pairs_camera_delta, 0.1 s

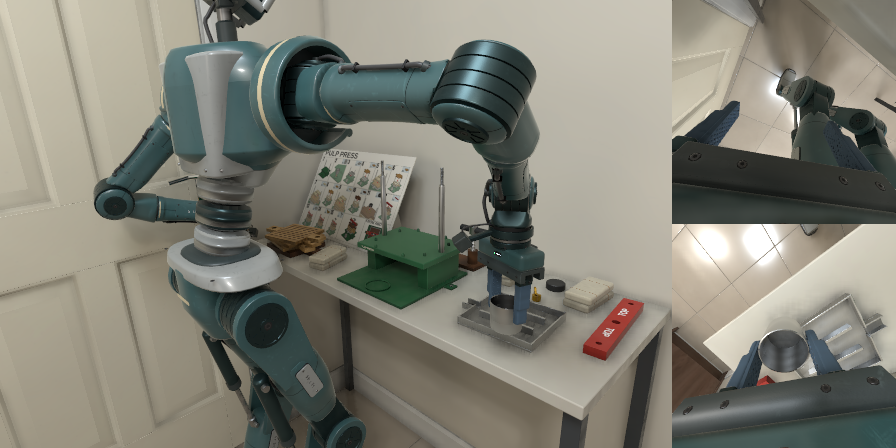R 300 148 760, 7 96 29, -31 -25 92, 55. L -264 172 1253, 11 97 20, 82 3 -57, 110. Base. Camera 1239, -7 -95 -30

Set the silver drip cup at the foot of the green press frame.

R: position x=-36 y=-11 z=+39 rotation rx=+0.3 ry=-3.5 rz=-0.6 grip=-3 | L: rotation rx=+0.0 ry=+0.0 rz=-0.1 | base forward=+0 left=+0 turn_left=+0.0
